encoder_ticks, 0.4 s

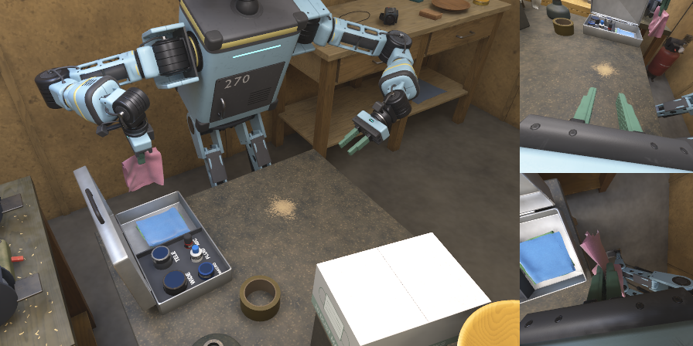R joints 139 105 -111 137 95 -108 125, 231 -440 172, -21 0 -98, -98 0 21, 3. L joints 90 58 -82 104 -46 46 -74, 470 139 147, 0 -88 -47, -100 0 0, 34. Torso joints 437. Base. Camera 1237 -621 930, -66 38 -65, 50 86 0
3630,3246,784,3611,3132,820,3466,3,3077,2714,1110,3233,1529,2572,1212,34,437,0,0,2048

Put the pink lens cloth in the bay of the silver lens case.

3536,3279,788,3630,3070,885,3441,3,3078,2714,1111,3234,1529,2572,1213,34,436,0,0,2048
